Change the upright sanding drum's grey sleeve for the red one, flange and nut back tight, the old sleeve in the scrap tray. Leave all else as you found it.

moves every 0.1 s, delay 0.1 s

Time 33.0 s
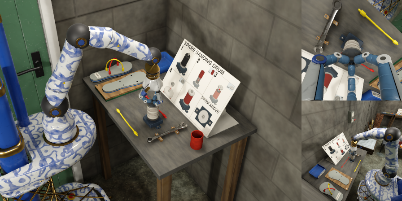C540 R501785587500600500435500576012t500486632i513507632m488507631e432684564

R500500500500461500500
R500500500500476500500
R500500500500489500500
hold
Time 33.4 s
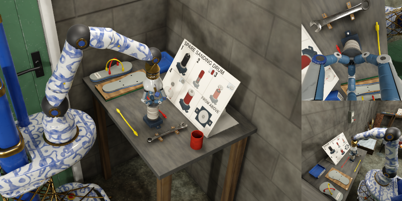C540 R501785587500600500404500529012t500486632i513507632m488507631e433685563

hold
Rt500505497i492496495m507495496
R500500501500502500500t500502499i497499499m502498499
R500500501500507500500t500499500i501500500m499500500
R500500500500514500500t500499500i501501500m499501500
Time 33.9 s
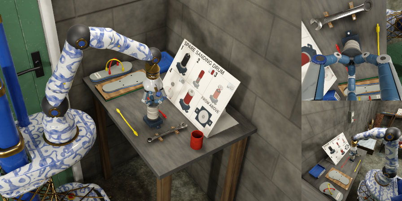C540 R501785587500600500404500527012t500486632i513507632m488507632e433685563

R500500500500526500500t500498500i501501500m498501500
R500500500500538500500t500498500i501501500m498501500
R500500500500546500500t500495500i504503500m496502500
R500500500501551499500t500495500m496502500
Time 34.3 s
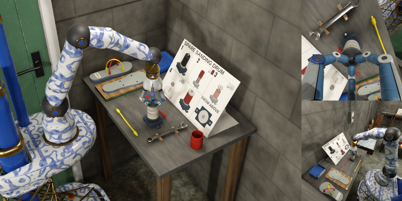C540 R501785587500600500419500559017t500483633i515508633m486508632e432685564

R500500500501553499500m497502500
R500500500500554500500t500499500
R500500500500553501500
R500500500501554501500
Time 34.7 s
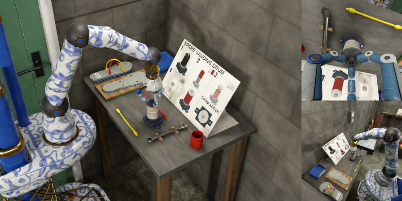C540 R501785587501600500482500598026t500478632i518510632m482510632e431684567

R500499499501554500500
R500500499500553500500
R500500500500553500500
R500500500500553500500
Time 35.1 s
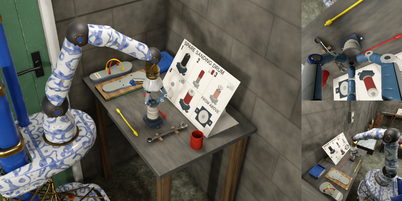C540 R501785587500600500556500583026t500479632i518510632m482510632e431685569

R500500500500554500500
R500500500501554500500
R500500500501553500500
R500500499500553500500
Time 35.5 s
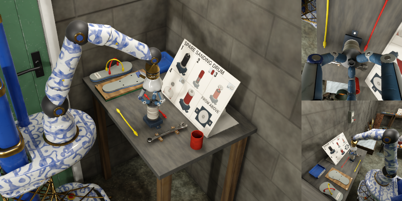C540 R501785587500600500598500519026t500479632i518510632m482510632e430685572

R500500500500553500500
R500500500500554500500
R500500500500553500500
R500500500501553500500
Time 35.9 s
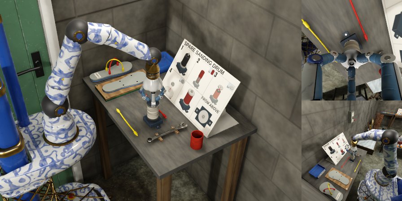C540 R501785587500600500583500445026t500479632i518510632m482510632e430685574

R500499500501554499500
R500499500500554499500
R500500500500553500500
R500500500500553500500t500503500i498499500m502499500e498503513
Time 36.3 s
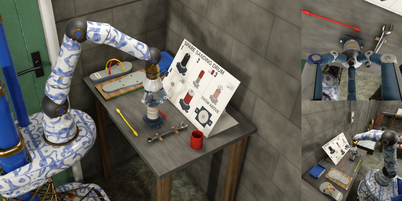C540 R501785587500600500520500402026t500479632i518510632m482510632e429685577

R500500499500554500500t500506500i496498500m504498500
R499500500501551500500i496498500
R500500500501539500500t500504500i496498500m504498500
R500500500500523500500t500504500i496498500m504498500
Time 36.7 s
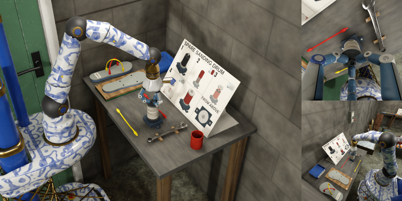C540 R501785587500600500446500416019t500483633i515509633m485509632e428686582

R500500500500510500500t500499500i496498500m504498500
R500500500500502500500t500500499i498499499m501499499
R500500500500494500500t500503497i494497496m505497496
R500500500499486500500t500507495i491495492m508495493
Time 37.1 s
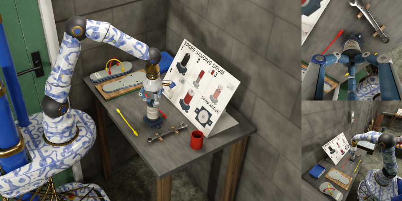C540 R501785587500600501430500429015t500484633i513507633m487508633e428687583

R500500500499473500500t500508495i490494492m510494493
R500499500500462500500t500507496
R500499500500452500500t500506497m509495494
R500499500500446500500
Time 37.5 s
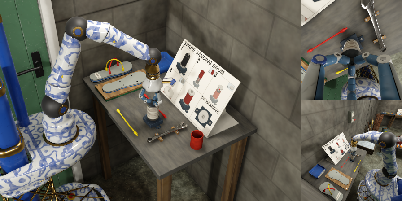C540 R501785587500600500459500409012t500486631i512507632m488507631e428686581

R500499500500444500500
R500499500500443500500
R500498500499443500500
R500498500499443500500
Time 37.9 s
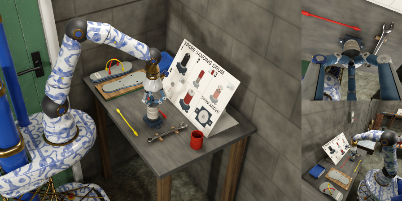C540 R501785587500600500537500407012t500486631i512507632m488507631e429685577

R500498501500443500500
R500498500500443500500
R500498500500442500500
R500497500499443500500
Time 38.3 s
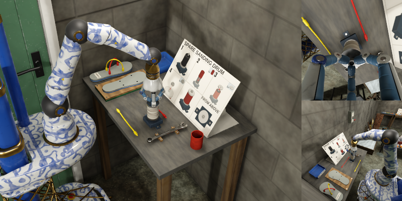C540 R501785587500600500594500465012t500486632i512507632m488507632e430685574

R500497501499443500500
R500498501500443500500
R500498500500443500500
R500498500500443500500
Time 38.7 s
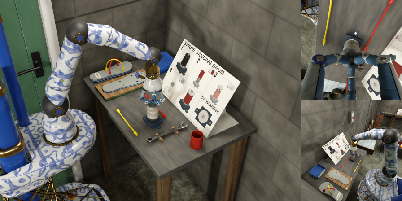C540 R501785587500600500589500546012t500486632i512507632m487506632e430685571

R500498500499443500500
R500498500499443500500
R500498501499443500500
R500498501500443500500i492494494m510496493
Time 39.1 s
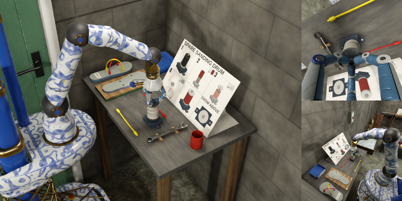C540 R501785587500600500526500597012t500486632i512507632m488506632e431684568

R500498501500443500500
R500498500500442500500
R500498500499442500500
R500498500499446500500
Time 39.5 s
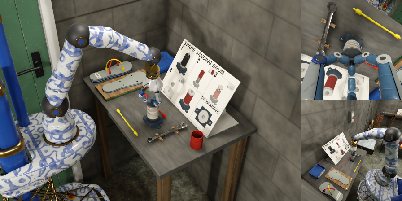C540 R501785587500600500446500584012t500486632i513506632m488507632e432684565

R499500500500459500500
R500501500500475500500
R500500500500489500500
hold
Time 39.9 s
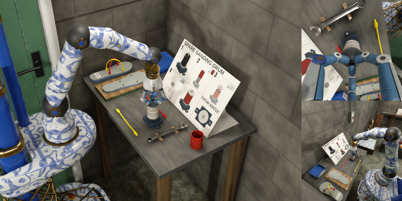C540 R501784587500600500408500538012t500486632i513506632m489507631e432684563

Ri490495493m507495495
R500500500500500500500
hold
Rt500505497i493496495m506496496
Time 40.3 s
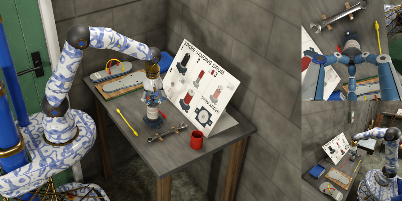C540 R501784587500600500406500535012t500486632i513506632m489507631e433684563

R500499500500501500500t500502499i497499499m502499499
R500499500500502500500t500499500i501500500m500501500
R500500500500507500500t500499500i501500500m499501500
R500500500500514500500t500498500i501501500m499501500
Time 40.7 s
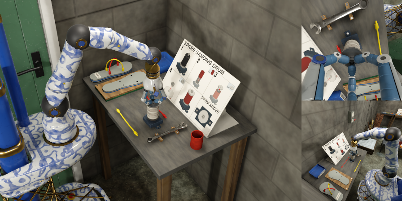C540 R501784587500600500407500537014t500485632i514507633m488508632e432684563

R500500500500526500500t500498499i502501499m498501499
R500500500500538500500t500495500i504503500m496502500
R500500500501546500500m496502500
R500500500501550500500m496501501
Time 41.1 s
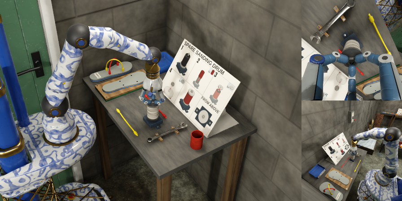C540 R501784587500600500426500567019t500482632i516508632m486509631e432684564

R500500500500552500500
R500501500500552500500i500501500
R500501500500553500500
R500500500501553500500t500504500i497499500m502499501
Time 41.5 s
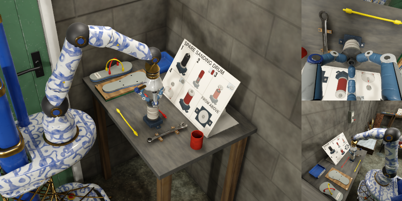C540 R501785587500600500491500600026t500479632i519510633m482510632e432684567

R500500500501553500500t500505500i495498500m504498501
R500500499500550500500t500505500
R499500500500538500500t500504500i495497500m505498500
R500500500500523500500t500498500i495497500m505497500
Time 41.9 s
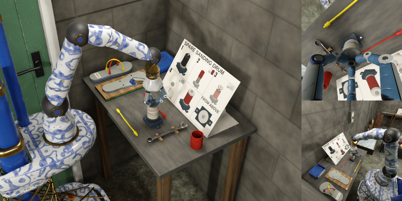C540 R501785587500600500562500578018t500483633i515509633m485508633e431684569

R500500500500510500500m501500500
R500500500500501500500t500502499i498499498m503498498
R500500500500493500500t500506497i494496494m507496494
R500500499500486500500t500509496i490494492m511494492
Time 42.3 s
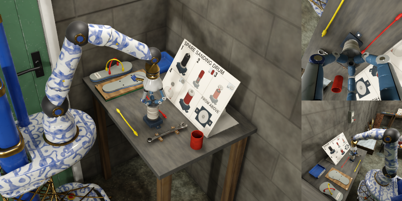C540 R501785587500600500577500564015t500482632i512507633m487508634e431685570

R500500500500474500500t500508496i490494492m511494492
R500499500500462500500t500507496
R500499500500452500500
R500499500500447500500m512497493
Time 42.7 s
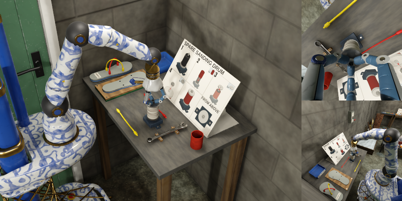C540 R501785587500600500549500587012t500485632i510508632m487505632e431685568

R500499500499444500500i494490494m513499493
R499499500499443500500
R498498500499443500500i496486494m512503494e500500497
R499498499500443500500
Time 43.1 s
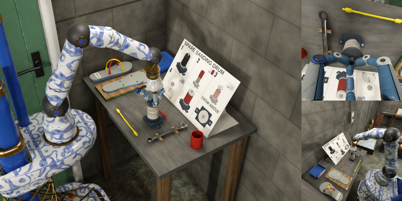C540 R501785588500600500473500596011t500485632i507512631m489504631e432685566

R499498499500443500500t500508495i499484494m509500495
R499499499500443500500
R499498498499443500500
R500498497499446500500t500508494i497485493m506499496
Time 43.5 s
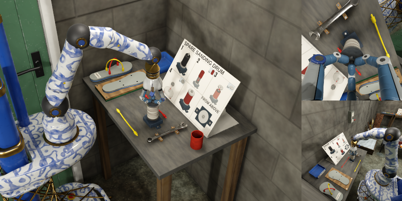C540 R501785588500600500411500546011t500484632i508510632m491506631e432685564

R501499498500460500500
R501499497500475500500i499483493m505499498
R502499496500488500500
R503499496m502500500
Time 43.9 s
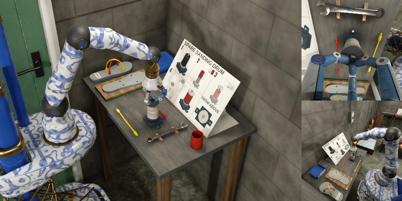C540 R500784589500600500401500488009t500484632i506511631m493506629e433685562

R503499496
hold
R501500499500500500500
hold
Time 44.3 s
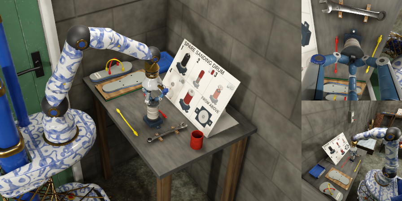C540 R500784589500600500401500484009t500485631i506511631m493506630e433685562

Rt500509495i500485495m504495496
Rt500507496i495491494
R500500499500500500500
hold
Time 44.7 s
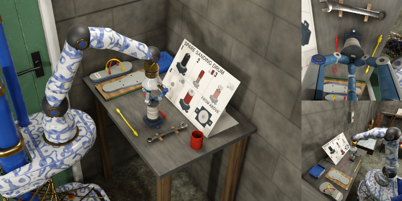C540 R500784589500600499401500483007t500485631i506510631m494504629e433685562

R501500499m503499498
Rt500508496i496491496m504498497
R500500499500500500500
Ri498491496m503498497
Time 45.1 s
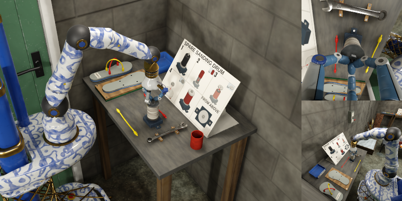C540 R500784589500600499402500482003t500487631i504509629m495503628e433685562

Ri499492497
Ri500492498m502498498
Ri501492498
Rt500504498i501497499m500499499
Rt500501500i503500500m497500500
